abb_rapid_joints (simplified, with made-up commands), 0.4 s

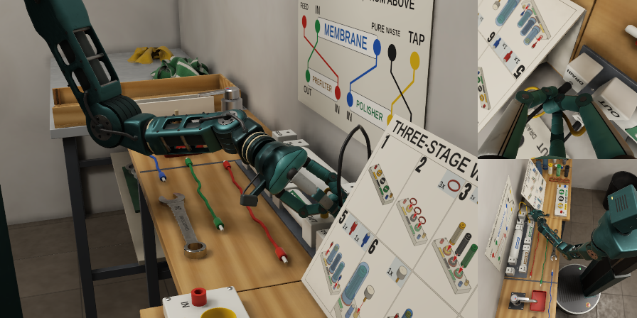R joints 54 19 80 -63 -38 -73, 398 -533 91, 49 -67 -56, 50 74 -45, 5, tips 0 -8 152, -13 -7 128, -9 5 151. Torso joints 658. Base. Camera -184 -1300 538, 44 83 -34, 88 -48 -3
MoveAbsJ [53.6,19.0,80.2,-63.3,-37.5,-72.8], v10, fine, tool0;
g_MoveTo 5.4;
Set_thumb [0.0,-7.7,152.3];
Set_index [-12.7,-7.3,128.5];
Set_middle [-9.2,5.3,150.9];
Set_torso [657.6];
Set_base [0.0,0.0,0.0];

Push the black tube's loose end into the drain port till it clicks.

MoveAbsJ [53.5,19.3,75.6,-67.4,-36.3,-67.8], v50, fine, tool0;
g_MoveTo 14.7;
Set_thumb [0.0,21.0,130.1];
Set_index [-12.0,-6.7,128.4];
Set_middle [11.1,-6.3,136.3];
Set_torso [656.8];
